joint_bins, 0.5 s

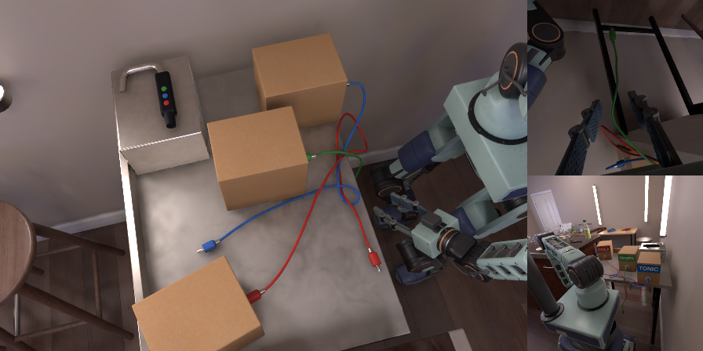R joints -67 69 -2 124 -55 48 12, 257 55 741, 34 -77 -53, 92 40 0, 49. Torso joints 370. Base. Camera 638 401 1853, -7 -42 -90, -97 25 -4

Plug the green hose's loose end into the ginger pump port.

138 183 123 70 141 145 125 65 128 128 128 128
